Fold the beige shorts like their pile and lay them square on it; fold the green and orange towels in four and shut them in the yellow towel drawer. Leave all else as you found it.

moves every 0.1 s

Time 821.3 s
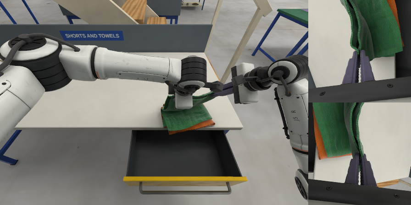C549 R569598354476584549499449586005e607588266 L528597347505587550501550413006e451531306 E500549

R499469496489500501500e514464530 L500470498489500500500
R500467490487500501500e515459527 L500467493488500500500
R500465487486499500500e511458526 L499465489487500500500
R499464486487499500500e508458524 L498464489487500500500
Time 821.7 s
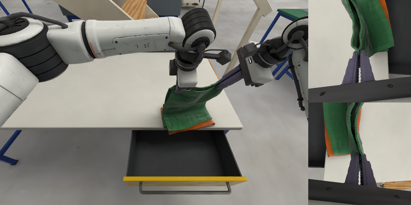C549 R569584351476591533499466594005e612571278 L528583345505594534501534406006e451525305 E500549

R499465487489500500500e507460519 L498466490488500500500
R499467489490501499500e506459516 L499467492490500499500
R499469492492500499500e506460512 L499470493492500499500
R499472493493500499500e507461507 L499473494494500499500
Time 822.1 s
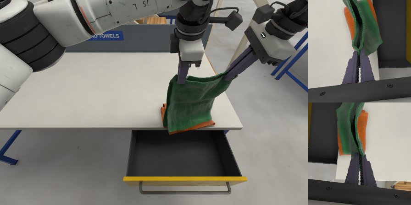C549 R569569346478596519499480598005e615553285 L527569341506598519501519402006e453518304 E500549

R499475493494500500500e506465504 L500475495494500499500
R499477494494500500500e504467503 L500477495494500499500
R500479495495500499500e502471502 L499480496495500499500
R500482496496501499500e501473502 L499483497496500499500
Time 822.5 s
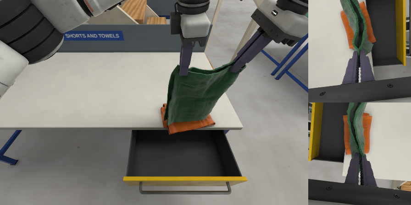C549 R569559343479597511499489599005e617539287 L527559339508599511501511401006e455514303 E500549

R500489498e502484499 L499489498
R500497500499500500500
R500500500
hold
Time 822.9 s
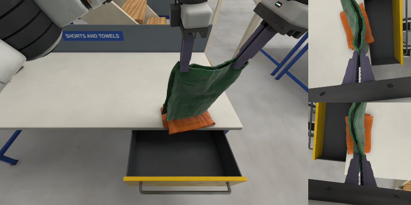C549 R569556343479597509499491600005e617535287 L527556338509599509501509400006e456513302 E500549

hold
hold
hold
hold
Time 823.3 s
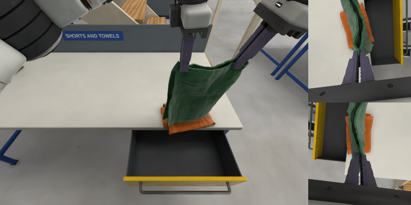C549 R569556343479597509499491600005e617535287 L527556338509599509501509400006e456513302 E500549

hold
hold
hold
hold
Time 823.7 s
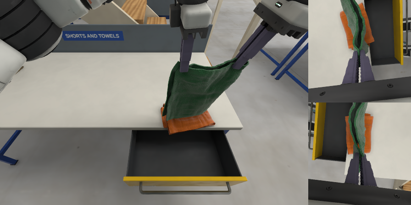C549 R569556343479597509499491600005e617535287 L527556338509599509501509400006e456513302 E500549

hold
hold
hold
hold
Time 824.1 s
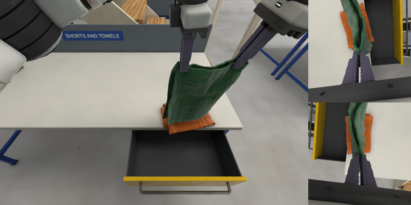C549 R569556343479597509499491600005e617535287 L527556338509599509501509400006e456513302 E500549

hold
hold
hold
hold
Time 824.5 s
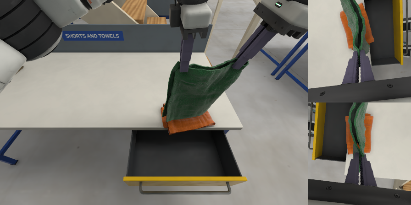C549 R569556343479597509499491600005e617535287 L527556338509599509501509400006e456513302 E500549

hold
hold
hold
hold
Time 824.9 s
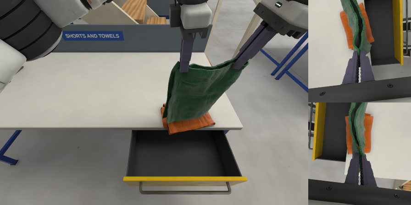C549 R569556343479597509499491600005e617535287 L527556338509599509501509400006e456513302 E500549

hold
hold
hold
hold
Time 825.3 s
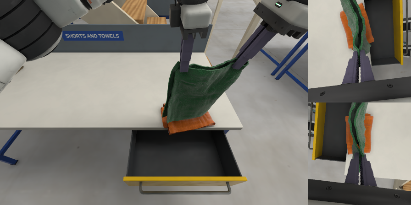C549 R569556343479597509499491600005e617535287 L527556338509599509501509400006e456513302 E500549

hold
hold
R500500491498500500500 L500500492498500500500
R500500481496500500500e508496493 L500501485496500500500
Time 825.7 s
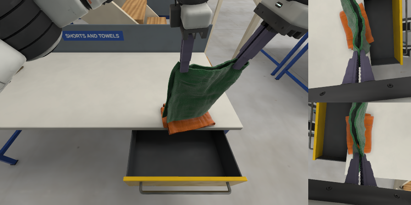C549 R569556341480598508499492600005e618535286 L527556337509599508501508400006e456513302 E500549

R500500476495500500500e510494491 L500501481495500500500
R499501475495500500500e509495490 L500501479495500500500
R499503474494499500500e510495489 L499502478494500499500e494499501
R500503472494500500500e510495489 L499503477493500499500e493496500
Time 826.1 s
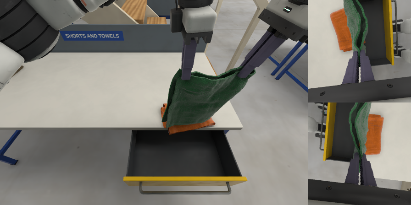C549 R568557330480598501499498600005e622533282 L527557328509600501501501400006e453513303 E500549

R500503471493500499500e509496489 L500503476493500499500e493497500
R500504471492500499500e508496490 L501504475493500500500e496504501
R500506473492500500500e508495490 L500506476492500500500e496507502
R500509474492500500500e508495489 L500510476492500500500
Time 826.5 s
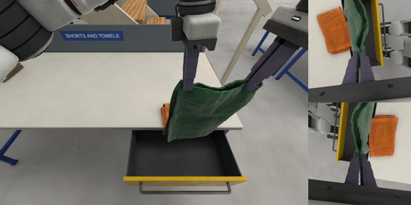C549 R569559318481598492499508600005e626531277 L527559318510599491501491400006e451514303 E500549

R500514475491500500500e509495487 L500515476492500500500
R500519477491500500500e510495485 L500519477492500500500
R500523479492500500500e508497487 L500523480492500500500
R500526481493500500500 L499526482492500500500
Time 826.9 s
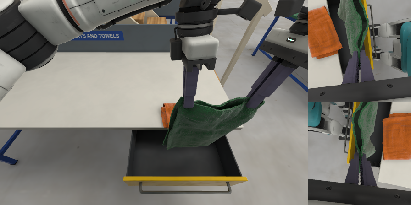C549 R569566308481596480500520598005e630528271 L527566308510598480501480402006e449520305 E500549

R500528484493500500500 L499528484492500500500
R500528486493500501500 L500528486493500500500
R501526489494500500500 L500527488494500500500
R501525491495500500500 L500525490495500500500
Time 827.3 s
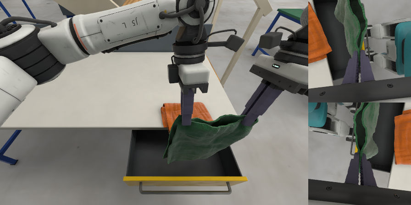C549 R569578302481594471500530595005e632533269 L527578302510595470501470405006e448529306 E500549

R500524493496500500500 L500523492496500500500
R500521495496500500500 L501521494496500500500
R500512497 L500513496
hold
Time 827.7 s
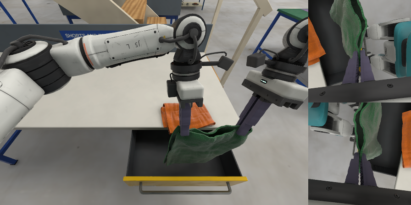C549 R569587299481592466499535594005e632536268 L527587299510593465501465406005e447534306 E500549

hold
hold
hold
hold
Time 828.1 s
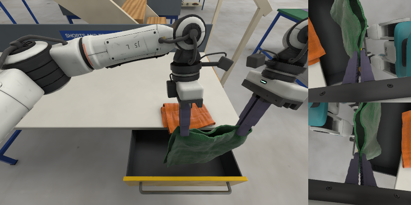C549 R569587299481592466499535594005e632536268 L527587299510593466501465406005e447534306 E500549

R500500500
hold
hold
hold
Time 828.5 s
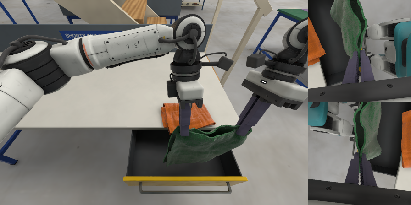C549 R569587299481592466499535594005e632536268 L527587299510593466501465406005e447534306 E500549

hold
hold
hold
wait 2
R495493500501500500500 L495493500501500499500
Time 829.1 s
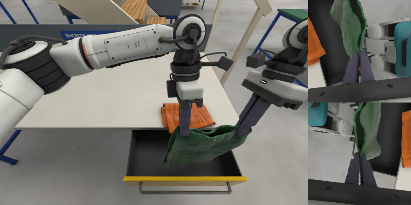C549 R569587299481592466499535594005e632536268 L527587299510593466501465406005e447534306 E500549

R491487500502500500500 L490487500502500499500
R489484500503500500500 L487484500503500500500
R488485499503500500500 L487485499502500501500
R487486499502500500500 L486486500502500501500
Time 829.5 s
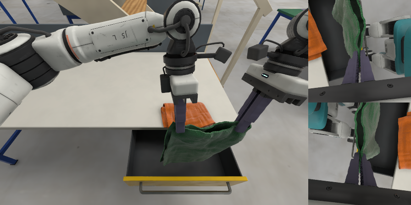C549 R565581299482594470500530595005e631534270 L522581299511595470501469405006e442531306 E500549

R486487500502500500500 L485487500502500500500
R485488501503500500500 L484488500503501500500
R484489500503500500500 L483490500503501500500
R482491500502500500500 L481491500502500500500
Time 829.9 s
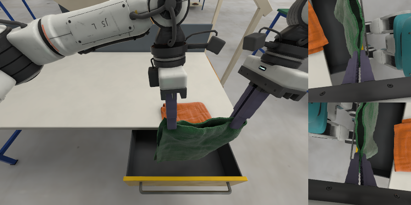C549 R558575299482595474500526596005e629532274 L515576299511596474500474403006e436528306 E500549

R480492500502499500500e491491512 L479492500502500500500
R478493500502499500500e490491513 L477493500502500500500
R476493500502500500500 L476493500502500499500
R473493501502500500500 L474493501502500499500
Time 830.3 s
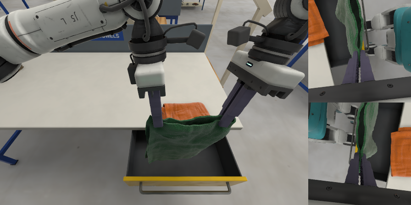C549 R549573299483596477499524597005e624529280 L506573299512597477501477403006e425527304 E500549

R471493501503500499500 L471494501502500500500
R469494501503500499500 L469494501502500500500
R468495502503500499500 L469495501502500499500
R468497503503500500500 L468497502502500499500
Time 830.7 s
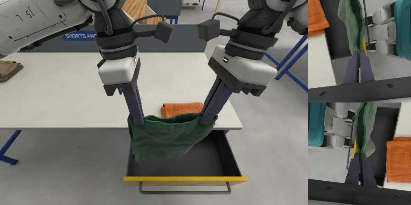C549 R535570300484597480499520598005e614526289 L493570299513597480501480402006e413527299 E500549

R467499504503500500500 L467498504503500500500
R465500504503500499500 L465499504503500500500
R462501504503500499500 L462501504503500499500
R459503504504500499500 L459503504503500499500
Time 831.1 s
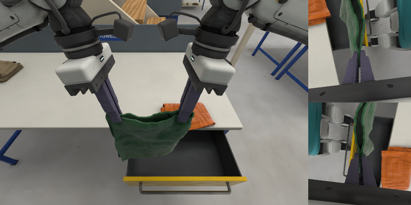C549 R520570301486598484499516599005e601524298 L477570300515598485500484401006e399529291 E500549

R458505505504500499500e462492516 L458504506503500499500
R461506508504500500500e466493512 L461504508503500499500
R467506511503500500500 L467504510503499500500
R481504507502500500500 L481503507
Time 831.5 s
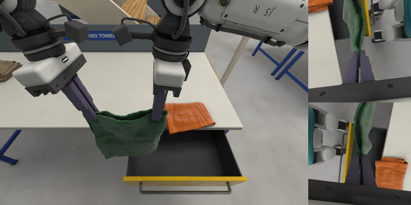C549 R503572304488599489499512599005e585521304 L461571304517598489501489401006e386531280 E500549

hold
R501500500
R501500500
hold
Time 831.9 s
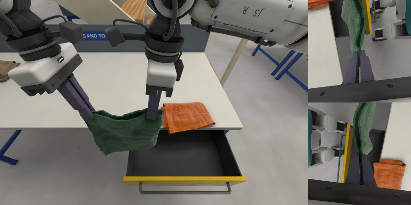C549 R502573305487599490499510599005e583521304 L459572304516598489501489401006e385532279 E500549

L499500500501500499500
R498501504501500500500 L498501503
R493505513502500500500 L492504513502500499500
R489511522504500499500 L489507523504500500500
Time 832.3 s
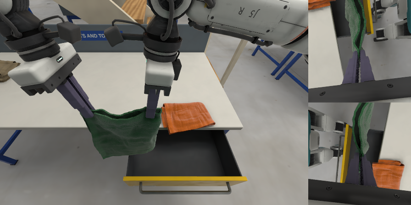C549 R500574307487599491499509600005e582521305 L457573307517598491501491400006e384532278 E500549

R490517529505500499500 L490511529505500500500e498502498
R494520532505500500500 L494513532505500500500e501502502
R497520534506500501500 L497514534506500500500
R498519535506500501500 L498514535506500500500
